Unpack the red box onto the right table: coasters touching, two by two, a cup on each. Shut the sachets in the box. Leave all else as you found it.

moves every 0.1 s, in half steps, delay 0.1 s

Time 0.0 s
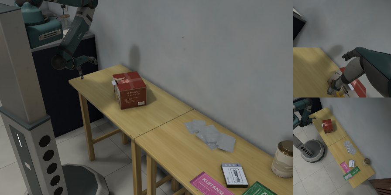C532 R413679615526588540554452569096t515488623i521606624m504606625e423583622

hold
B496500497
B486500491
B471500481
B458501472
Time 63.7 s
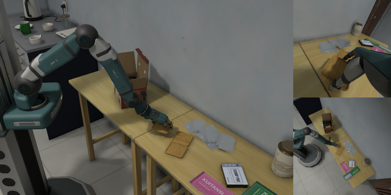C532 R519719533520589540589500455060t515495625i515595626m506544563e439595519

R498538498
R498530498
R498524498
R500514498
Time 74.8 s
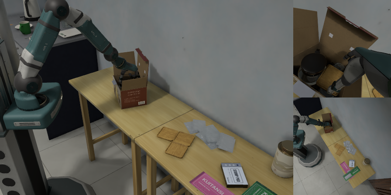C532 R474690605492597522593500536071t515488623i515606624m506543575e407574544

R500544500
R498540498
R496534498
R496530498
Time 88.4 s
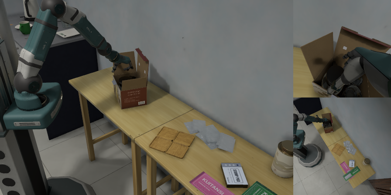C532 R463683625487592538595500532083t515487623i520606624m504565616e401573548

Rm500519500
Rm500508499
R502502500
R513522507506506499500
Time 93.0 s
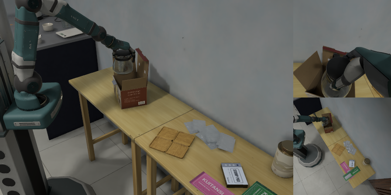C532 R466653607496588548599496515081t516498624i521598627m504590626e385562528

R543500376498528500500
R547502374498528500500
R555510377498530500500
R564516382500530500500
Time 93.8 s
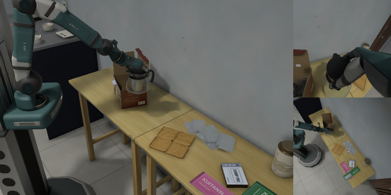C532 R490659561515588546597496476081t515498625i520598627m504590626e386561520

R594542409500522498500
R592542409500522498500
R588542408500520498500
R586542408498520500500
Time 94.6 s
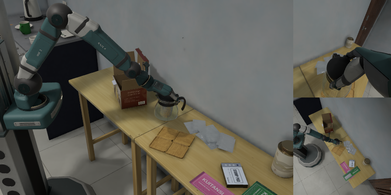C532 R526676526527588540586497449081t515499625i520599626m504591626e417574516

R570536409498516498500
R566536408500514498500
R563534410500514500500
R561536410500514500500
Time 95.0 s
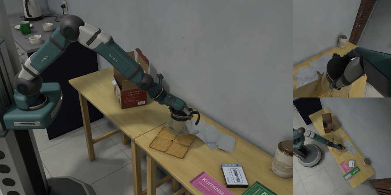C532 R540683508531588536581496441081t515499625i520599626m504591626e429583510

R561536410500512498500
R561534410498512498500
R562534408500512498500
R557532415500512498500
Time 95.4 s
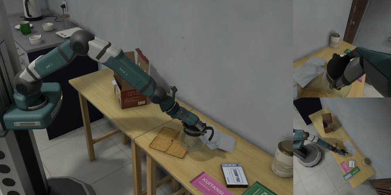C532 R553690490534588534575497434081t515499625i520599626m504591626e439596503

R536522445
R515508475
hold
hold
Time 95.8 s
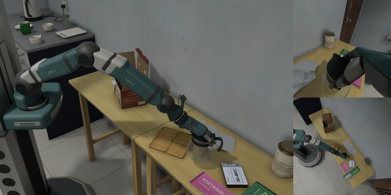C532 R560694481535588532572496431081t515499625i520599626m504591626e444605498

hold
hold
R498520500
R500544500
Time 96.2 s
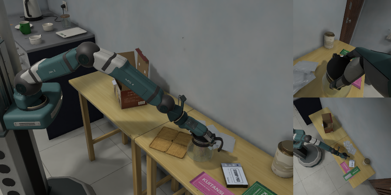C532 R560694481536588532572496431081t515499625i520599626m504591626e444606498

R500554500
R500544500
R498530500
R498518500
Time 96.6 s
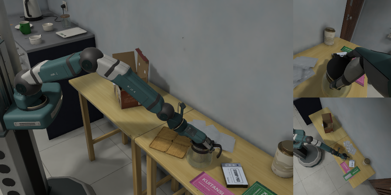C532 R560704481536588532572496431081t515499625i520599626m504591626e446611497

R500508500
hold
hold
R500504500t501514502i500491502m500497500
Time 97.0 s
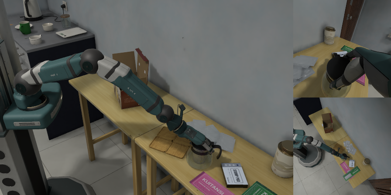C532 R560706481536588532572496431081t515499625i520599626m504591626e447613497

Rt499500500i500499500m499500500
Rt500498500i500502499m500502500
Rt500498500m500505500
Rt501494500i500502500m500515500
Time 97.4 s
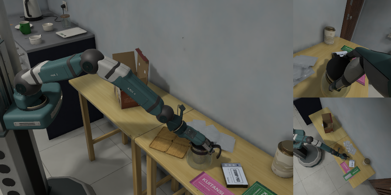C532 R560706481536588532572496431088t515493624i521600626m504592626e447613497

Rt501495499i500504499
Rt501496499i500506498m500509499
Rm500503499
Rt500499500i500502499
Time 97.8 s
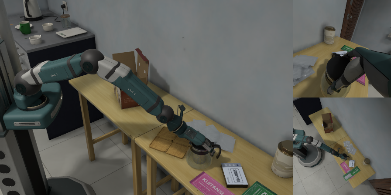C532 R560706481536588532572496431096t515487623i521605624m504605626e447613497

Rt500501500
hold
hold
R500486500t500503501
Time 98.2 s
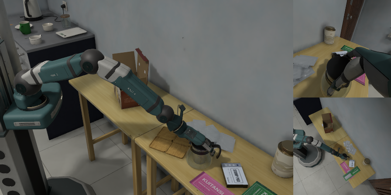C532 R560706481536588532572496431096t515485622i521604625m504606625e447613497

R500460500i500503499
R500440500t500504502
R500434500t500504502i500503499
R500448500t500502501
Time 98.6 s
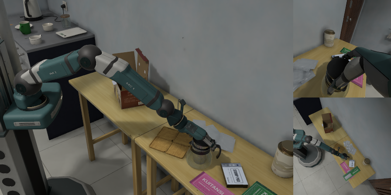C532 R559698481536588532572496431096t515488623i521606624m504606625e445609498

Rt500499500i500499500
R500494500i500499500
hold
Rt500499500
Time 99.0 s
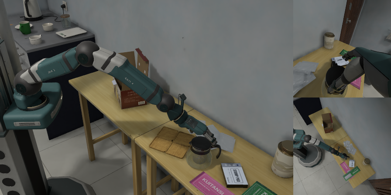C532 R560693481536588532572496431096t515489623i521606624m504606625e444605498

Rt500502501i500499501m500499500
R491484513498496502500t500513501i500483501m500488500
R479458532496492504500t500512501
R460450560493486505500t500512500i500487500m500488500
R441466588491480507500t500511500i500488500m500488500
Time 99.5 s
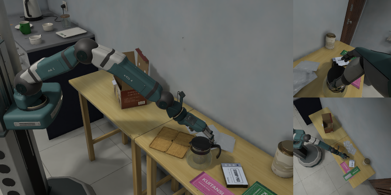C532 R558689483534589532574496433080t515499625i521591625m504597625e441601499

R431482604489474509500t500513500i500487500m500488500
R429486609489472509500t500513500i500488500m500488500
R428486611489470509500t500511500i500488500m500488500
R426486611489468509500t500510500i500488500m500488500
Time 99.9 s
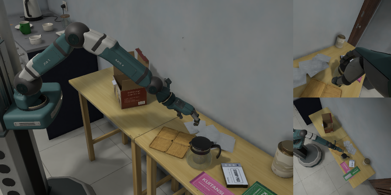C532 R544683503524592530584495447052t515513625i521577625m504583625e433588507

R424486611489468509500t500509500i500495500m500488500
R423486609489468509500t500509500i500496500m500495500
R421486607489466509500t500503500i500498500m500495500
R417486606487464509500t500504500m500497500
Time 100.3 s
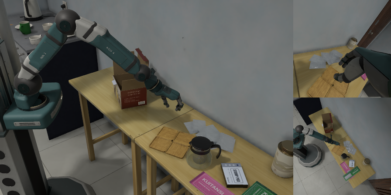C532 R528681524513596526594496467029t515524625i521568625m504569625e423578515

R415486604487464509500t500503499i500498499m500497499
R413486602487464507500t500509498i500494499m500496499
R414486598489464507500t500501500i500500501m500499500
R412486594489464507500i500502501
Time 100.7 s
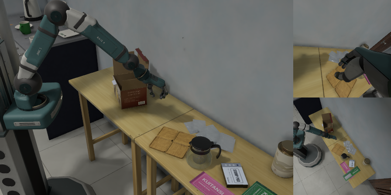C532 R510678544503598519600499492020t515529624i521564625m504565625e412571522

R414488592489464505500
R419488588489464505500m500501500
R425490589489462505500
R433490590490462503500
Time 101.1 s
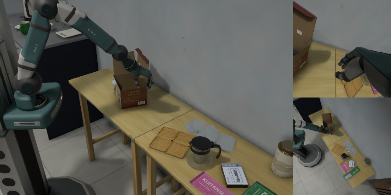C532 R492675561496599510598502517022t515528624i521566626m504565625e402567525

R443494591490462503500
R451496591490464503500
R458498594490464503500
R462500597488462503500
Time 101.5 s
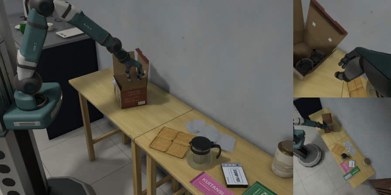C532 R480673578493600501590506542022t515528624i521566626m504566625e398566529

R464500597488462501500
R466500597490464501500
R466516593490468501500
R472542582492472501500
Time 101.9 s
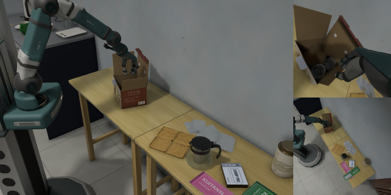C532 R473673597493599490576512564022t515528624i521566626m504566625e399568537

R480570556494480499500
R489588527
R493572507
R498534502
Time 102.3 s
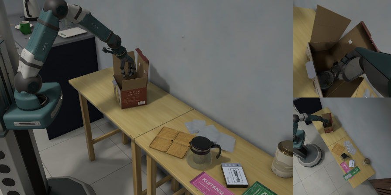C532 R469686609495599484565516574022t515528624i521566626m504566625e406575547

hold
R498500500
R500500500500500500500
R498514500497488494500
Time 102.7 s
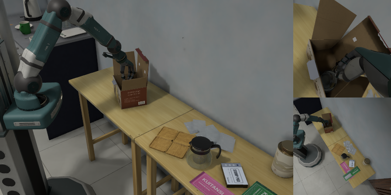C532 R469691609495599485566515574022t515528624i521566626m504566625e407576548

R494534499491468485500
R492550501488456481500
R494554501486454478500
R494556501490462481500
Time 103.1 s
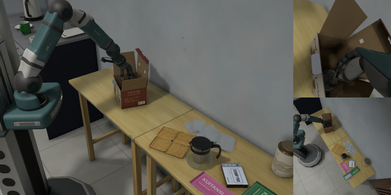C532 R469697609506598480552514584022t515528624i521566626m504566625e409578551

R496558500493476487500
R498554500
R500546500
R500528500500500500500
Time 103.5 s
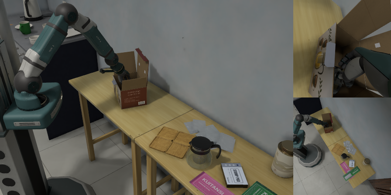C532 R469709609520595477536515592022t515528624i521566626m504566625e412583556

R498512500
hold
hold
Rt500501500i500498500m500499500
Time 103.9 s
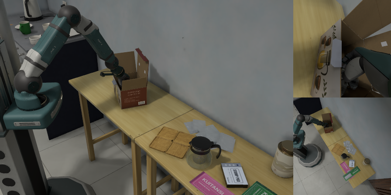C532 R468712609520595477536515592022t515528624i521566626m504566625e414586557

Rt500505500i500494500m500495500
hold
Rt500505500i500494500m500495500
Rt500504500i500494500m500495500
Rt500504500i500494500m500495500
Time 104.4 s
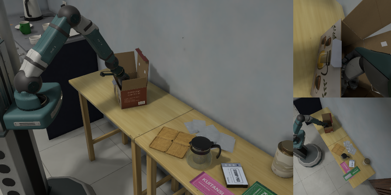C532 R468712609520595477536515592012t515533624i521560626m504561625e414586557

Rt500504500i500493500m500495500
Rt500505500i500494499m500495500
Rt500505500m500495500
R500500500t500503500m500498500
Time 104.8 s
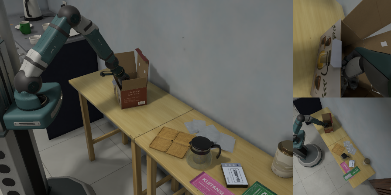C532 R468712609520595477536515592002t515538625i521553626m504555626e414586557

Rt501510496i499491497m500497498
Rt502518492i499486494m501494496
Rt502518492
Rt502518493i498486495m501494497
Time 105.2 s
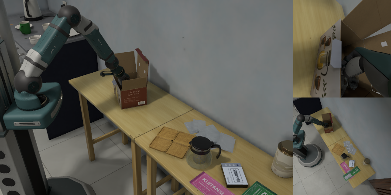C532 R468712609520595477536515592000t515539624i521551626m504553625e414586557

R500484500i497488495
R500462500
R502436500502500498500t503518493
R502414502502500496500
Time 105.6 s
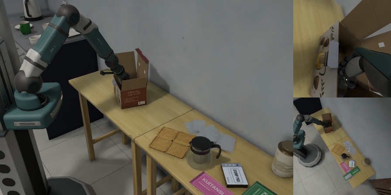C532 R468709609520595477536515592000t514539624i520551626m505553625e413584556

R504398504502500496500t504521492i499485494
R504392504502500496500t504523490i499483493m500494497
R504390502504500496500t504525489i500480491m500494497
R506388501505500494500
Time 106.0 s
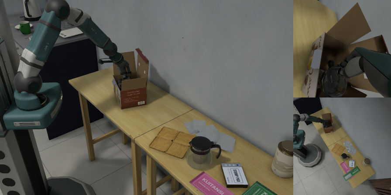C532 R469689610522595479536512592000t514540624i518551626m505551624e404575548

R513404473505506494500i498482491
R527428434502514496500i498483492
R536458401502520498500
R544482384502524498500
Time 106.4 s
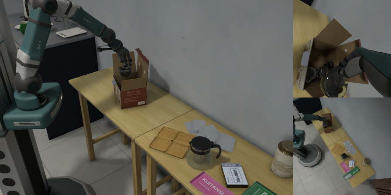C532 R472670604525595481541507591000t515540624i521550626m505552624e396567538

R549500376500528498500
R557510377500528498500
R566518380500528498500
R574526387500528498500
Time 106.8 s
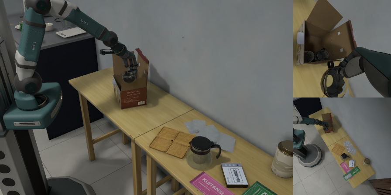C532 R481668581522595478557506582000t515540624i520551626m505552624e394565529

R583534394500528498500t505525488i499481491
R591540399500526498500
R592544403500524496500
R592546403500522496500
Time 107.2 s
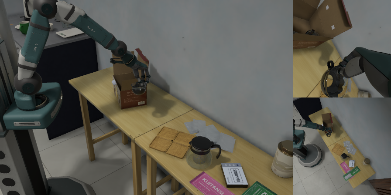C532 R497674560518595475572504569000t515540624i522551626m505552624e403568527

R588544404500522496500
R586544402500522498500
R584544400498520498500
R583546398498520496500
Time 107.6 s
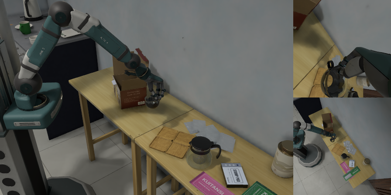C532 R515683541516595472583503556000t516540624i522550626m505552624e418575523

R581546398500520496500
R577544397500520496500
R575546397498518496500
R572550401498516496500
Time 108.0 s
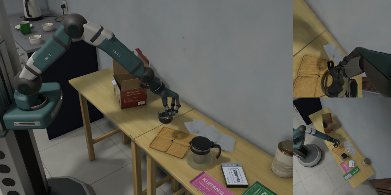C532 R531692520513595470590502544000t516540624i522550626m505552624e431586517

R556562423498512498500
R531578455
R512566481498502498500
R503534494
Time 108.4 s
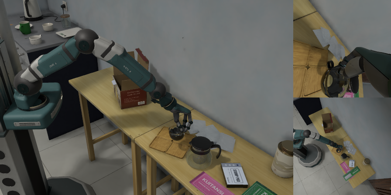C532 R542704505511594469593501536000t516540624i522550626m505552624e442599511

hold
hold
R500504500
R500520500
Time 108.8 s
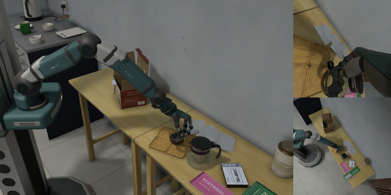C532 R543709504512594469593500536000t516540624i522550626m505552624e443601511

R500538500
R500546500t505525488
R500542500
R500532500
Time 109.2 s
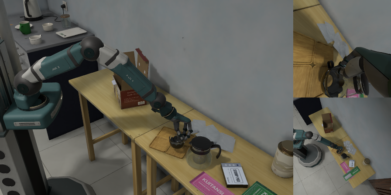C532 R543715504512594469593500536000t516540624i522550626m505552624e445605510

R500520500
R500508500
hold
hold
